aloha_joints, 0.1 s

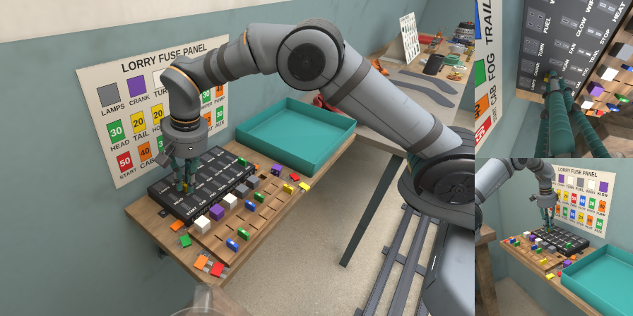R joints -16 -5 53 65 -20 66 33, 687 212 56, 11 1 -99, -48 -87 -6, 18. Torso joints 726. Base. Camera 265 519 542, 50 -62 -61, -76 -65 3
[-0.274, -0.086, 0.929, 1.127, -0.350, 1.148, 0.574, 0.14, 0.726, 0.000, 0.000, 0.000]

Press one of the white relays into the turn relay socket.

[-0.274, -0.086, 0.929, 1.129, -0.349, 1.147, 0.574, 0.20, 0.726, 0.000, 0.000, 0.000]
